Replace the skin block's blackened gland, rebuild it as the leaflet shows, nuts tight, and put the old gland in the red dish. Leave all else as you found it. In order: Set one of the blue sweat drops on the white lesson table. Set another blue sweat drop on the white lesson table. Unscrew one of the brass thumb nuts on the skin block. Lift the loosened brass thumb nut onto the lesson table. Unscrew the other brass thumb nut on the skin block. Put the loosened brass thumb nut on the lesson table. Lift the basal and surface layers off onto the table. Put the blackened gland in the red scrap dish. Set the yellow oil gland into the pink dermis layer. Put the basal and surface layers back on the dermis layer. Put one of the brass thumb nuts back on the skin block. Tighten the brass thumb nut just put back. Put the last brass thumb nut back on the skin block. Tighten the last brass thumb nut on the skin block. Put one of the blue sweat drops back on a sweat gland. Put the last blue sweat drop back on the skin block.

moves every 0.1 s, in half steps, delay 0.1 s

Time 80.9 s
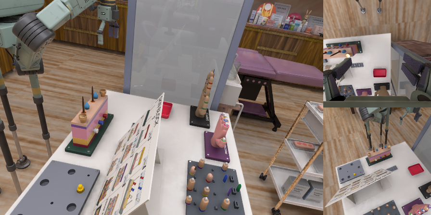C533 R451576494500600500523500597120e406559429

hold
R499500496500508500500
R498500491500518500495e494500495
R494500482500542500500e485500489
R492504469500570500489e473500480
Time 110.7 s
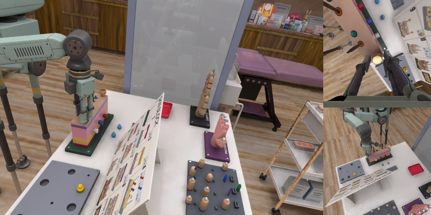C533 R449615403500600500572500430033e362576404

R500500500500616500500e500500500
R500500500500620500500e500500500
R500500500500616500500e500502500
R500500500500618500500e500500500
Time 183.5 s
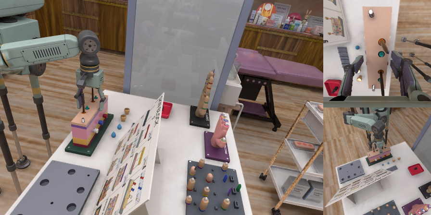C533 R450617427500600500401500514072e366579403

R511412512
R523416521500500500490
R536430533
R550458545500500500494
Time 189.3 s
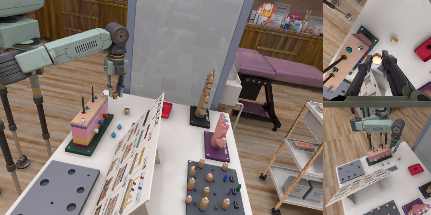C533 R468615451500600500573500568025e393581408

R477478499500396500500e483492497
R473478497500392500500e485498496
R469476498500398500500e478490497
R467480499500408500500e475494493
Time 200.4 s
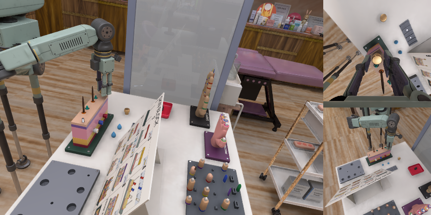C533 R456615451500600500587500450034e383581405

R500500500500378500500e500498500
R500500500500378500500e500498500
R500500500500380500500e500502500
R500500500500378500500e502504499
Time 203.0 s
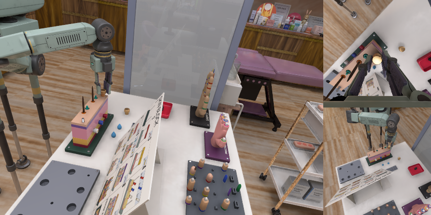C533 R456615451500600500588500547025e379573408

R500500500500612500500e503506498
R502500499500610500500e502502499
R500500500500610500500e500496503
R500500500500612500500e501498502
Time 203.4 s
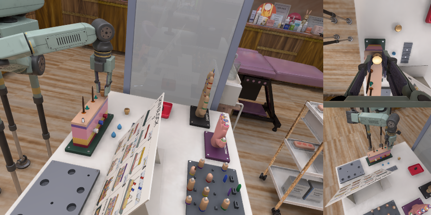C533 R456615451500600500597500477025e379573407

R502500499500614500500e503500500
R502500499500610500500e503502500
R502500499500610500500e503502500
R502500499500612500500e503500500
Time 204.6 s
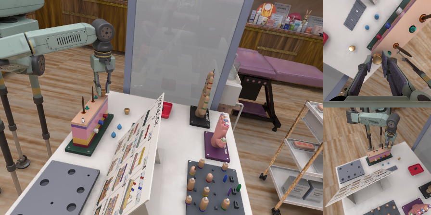C533 R456615451500600500407500464025e379573407

R500500500500524500500
R500500500500478500500
R500500500500430500500
R500500500500396500500
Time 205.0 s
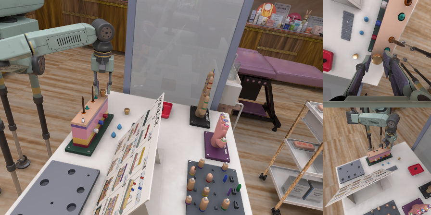C533 R456615451500600500404500471034e381577406

R500500500500380500500e516532491
R500500500500380500500e508514497
R500500500500380500500e504506499
R500500500500380500500e498496501
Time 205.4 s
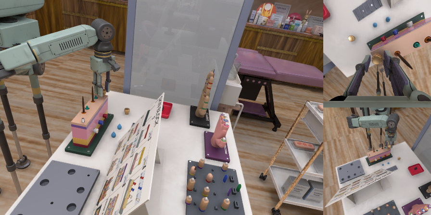C533 R456615451500600500461500408034e383582405

R500500500500378500500e497492502
R500500500500380500500e499502498
R500500500500380500500e499502498
R500500500500378500500e500500500
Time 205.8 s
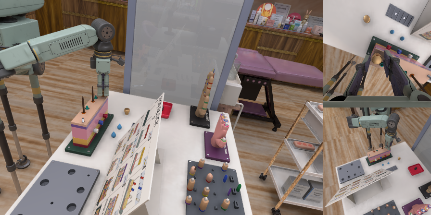C533 R456615451500600500547500412034e383581405

R500500500500380500500e500500500
R500500500500380500500e500500500
R500500500500378500500e502504499
R500500500500382500500e500500500
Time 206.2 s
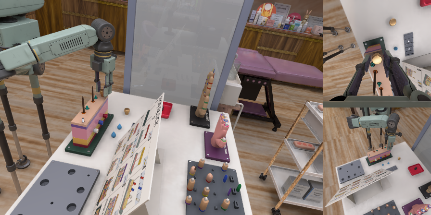C533 R456615451500600500598500481034e383581405

R500500500500378500500e497494502
R500500500500378500500e502504499
R500500500500378500500e502504499
R500500500500378500500e498496501
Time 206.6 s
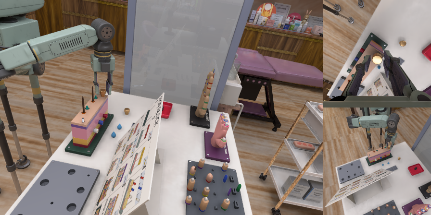C533 R456615451500600500583500556034e383581405

R500500500500378500500e502504499
R500500500500380500500e502502499
R500502500500378500500e508514497
R500500500500386500482
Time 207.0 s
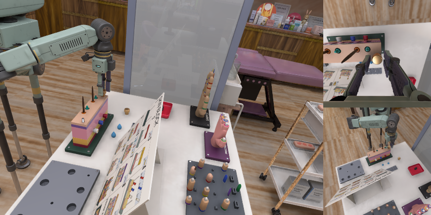C533 R456615451500600500498500600034e384583404

R500500500500426500500
hold
hold
hold
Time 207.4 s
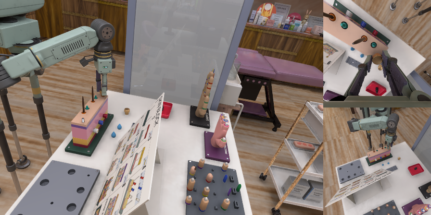C533 R456615451500600500456500590026e386587404

hold
hold
hold
R500500500500532500500e491480504
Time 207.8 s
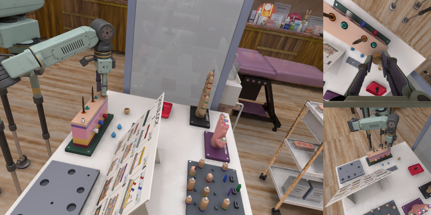C533 R456615451500600500456500590025e386587404

R500500500500568500500
R500500500500594500500
R500500500500608500500e473448515
R500500500500614500500
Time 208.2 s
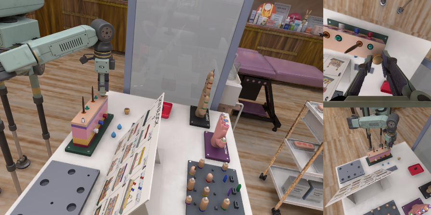C533 R456615451500600500507500600025e381578406

R500500500500618500500e482462513
R500500500500618500500e494480509
R500500500500616500500e500496503
R502500499500616500500e504506499
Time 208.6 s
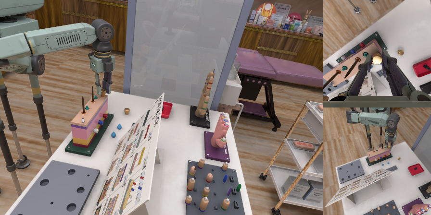C533 R456615451500600500580500559025e379573408

R502500499500616500500e502502499
R502500499500616500500e500498500
R502500499500616500500e500498500
R502500499500618500500e497496502
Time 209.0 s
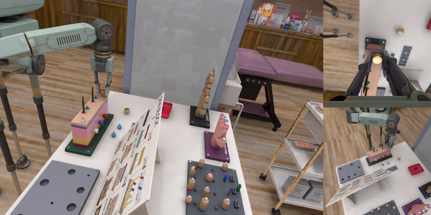C533 R456615451500600500597500477025e379573407

R502500499500614500500e498498501
R502500499500614500500e503506498
R502500499500616500500e502502499
R502500499500616500500e500498500
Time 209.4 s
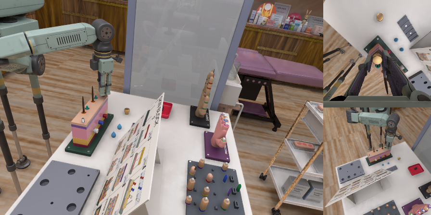C533 R456616451500600500547500412025e379573407

R502500499500616500500e502504499
R500500497500616500500e497496502
R500500497500616500500e497496502
R500500497500616500500e502502499
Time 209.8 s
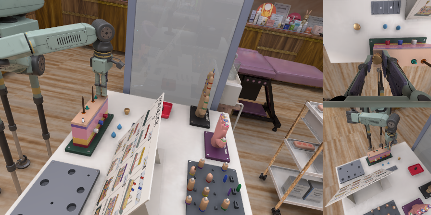C533 R456616451500600500463500407025e379572408

R500500500500616500500e502502499
R500500500500618500500e500498500
R499500498500614500500e502504499
R499500498500606500500e498498501
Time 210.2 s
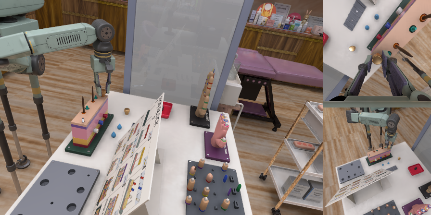C533 R456616451500600500406500467025e379573407

R500500500500596500500e503502500
R501500502498580501500e502496503
R500500500501566502500
R500500500502540499500
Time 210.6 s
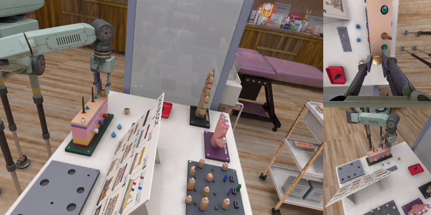C533 R456616451500600499405500530026e379572408

hold
R500500500
hold
R500500500498504501500
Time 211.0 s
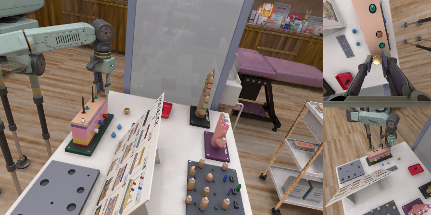C533 R456616451501600500409500541025e378571408

R500500500498516501500
R500500500500526500500
R500500500500522500500
hold
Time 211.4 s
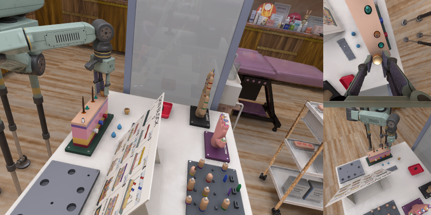C533 R456616451501600500414501552025e377569409

hold
R500500500501502502513
hold
hold
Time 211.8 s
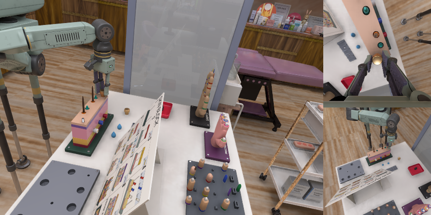C533 R456616451500600500415500553028e377569409

hold
R500498500
R503492500
R506484505500498500500
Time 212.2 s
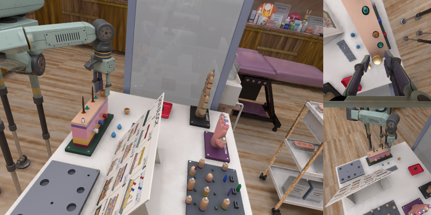C533 R456615451500600500415500553038e377568410

R521478515500494500500
R537480527500488500500
R556496539500482500500e574518510
R566518546500478500500e594542506
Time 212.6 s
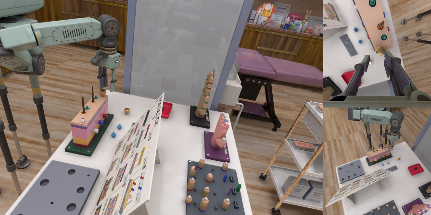C533 R463611456500600500411500546038e387568412

R567542547500474500500e590544511
R560560545499470498500e572538514
R549574536500472497500
R540584528502474499500
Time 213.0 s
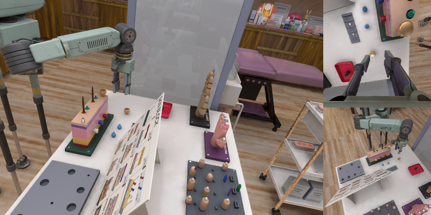C533 R476623466500600500404500527038e404577415

R529586519500478500500
R517578513499484498500
R508560507500490497500
R504542502
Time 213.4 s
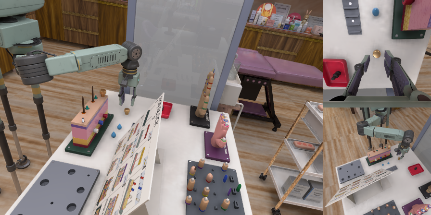C533 R481640469500600500401500515038e409585415

R503522500
R500510500
hold
hold
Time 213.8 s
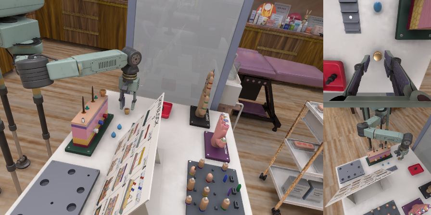C533 R481643469500600500401500514038e409587414

hold
R500504500
R500510500
R500516500
R498520501
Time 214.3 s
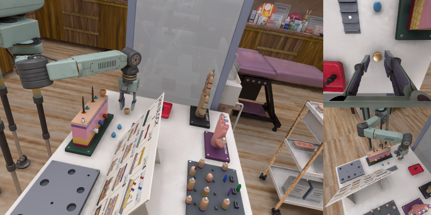C533 R481644469500600500401500514038e409587414

R500518500
R500514500500500500484
hold
hold
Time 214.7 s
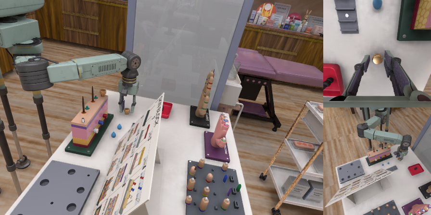C533 R481648469500600500401500514036e409589413

hold
hold
hold
R500498500500498500500
R500492497500494500500
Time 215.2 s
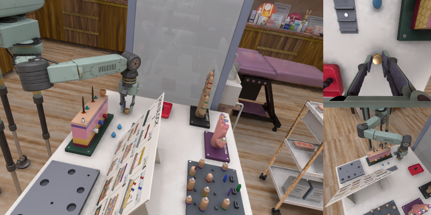C533 R481648469500600500401500514026e409589413

R502482493500484500500
R505466479500460500500
R506456464500436500500e492506493
R506452451500414500500
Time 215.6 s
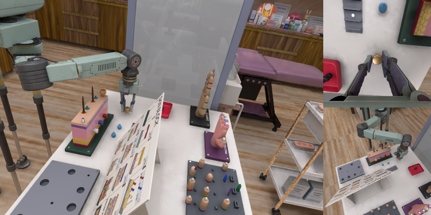C533 R482643466500600500400500493026e408589413

R504458445500400500500
R499464444500394500500
R495468446498392501500e477496489
R494470448497392500500e474484492
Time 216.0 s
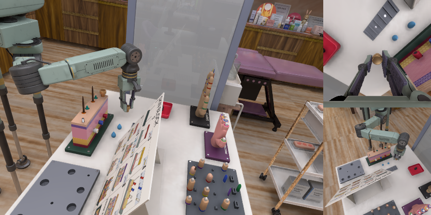C533 R482634454500600501431501428026e404590410

R492472452500394500500e478492491
R489474451500392500500e470484490
R487476452500392500500e474486492
R486476453500394500500e473494490
